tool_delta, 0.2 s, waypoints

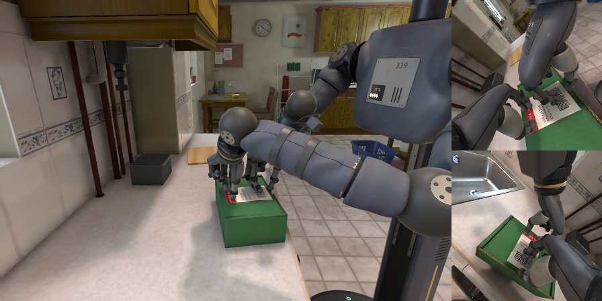R 98 301 595, 6 100 -2, -98 6 -18, 16, tips 15 31 124, 24 62 125, 7 62 125, -10 41 66, -22 39 60. L 11 304 576, -1 100 3, 23 3 -97, 23, tips 15 -28 124, 23 -65 126, 6 -66 125, -10 -40 66, -21 -39 60. Base. Camera 1305, 0 32 95, 100 1 0

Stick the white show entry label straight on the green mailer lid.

R500500505516501500500t500500500r500500500l500500500 L501501507500501500502t503503501i500499499m500500500r500500500l500500500 B500500500
